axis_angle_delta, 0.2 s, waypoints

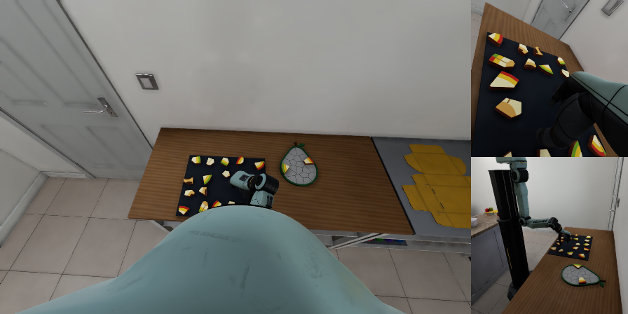R 461 11 912, 1 -2 -100, 63 77 -1, 35, tips 19 19 148, 19 93 150, 8 53 90, -14 49 80. Base. Camera 100 5 1762, 55 4 -83, 7 -100 0

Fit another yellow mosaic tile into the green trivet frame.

position: -6.1 10.2 -1.0; rotation: 0.04 0.03 1.00 30.6; gripper: 3.5; thumb: 0.0 0.0 0.0; index: 0.0 -0.1 0.0; middle: 0.0 0.0 -0.1; ring: 0.0 0.0 0.0
base: 0.0 0.0 0.1
